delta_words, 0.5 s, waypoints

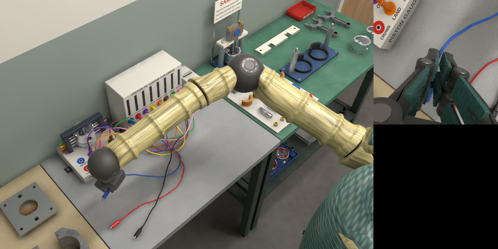R -231 1070 697, -7 93 36, 86 24 -46, 5. Camera 1174, 0 75 66, 100 0 0

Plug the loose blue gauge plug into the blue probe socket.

R left 81 up 65 away 76 tipaway 52 ccw 30 tipright 7 close 5
